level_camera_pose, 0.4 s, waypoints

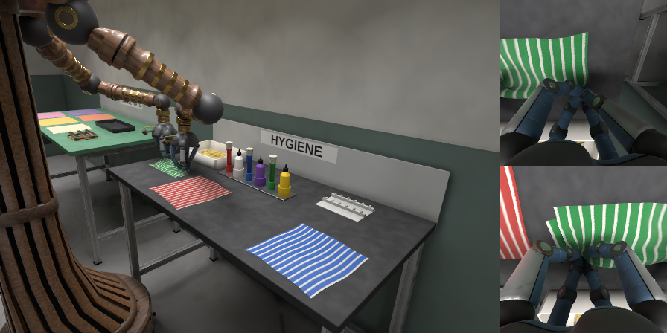R -304 508 1429, 0 100 0, 2 0 100, 4, tips 0 -24 173, 24 -4 176, 6 0 179, -2 -8 180. L -438 495 1562, 0 100 1, -100 0 2, 0, tips 0 3 180, 15 0 172, 4 -11 174, -9 -7 183. Base. Camera 529, 1 33 94, 100 -2 0
R424627607500600500502500600004t500500500i500500500m500500500r500500500 L391624641500600501400500502000t500500500i500500500m500500500r500500500 B500500500

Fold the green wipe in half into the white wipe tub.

R424625607500600500502500600000t500516490i464504476m494456464r547508462 Lt500482489i493500496m496513492r531507482
